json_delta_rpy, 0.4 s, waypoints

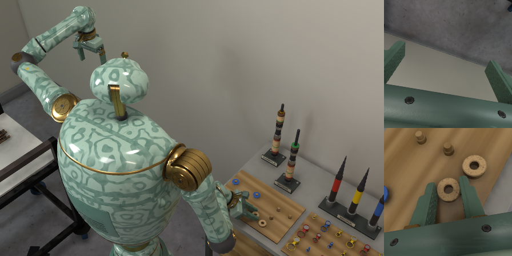R 359 -340 27, 39 -66 -65, -85 -52 1, 30. L 372 459 478, 0 0 -100, 0 100 0, 110. Base. Camera -656 -718 1536, 60 40 -69, 55 -84 -1

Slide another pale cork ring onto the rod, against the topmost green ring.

{"right": {"position": {"x": 2.1, "y": -0.9, "z": 21.2}, "rotation": {"roll": 0.1, "pitch": 0.0, "yaw": 0.0}, "grip": 0.19}, "left": {"position": {"x": 0.1, "y": 0.0, "z": 0.0}}, "base": {"forward": 0.0, "left": -0.1, "turn_left": 0.0}}
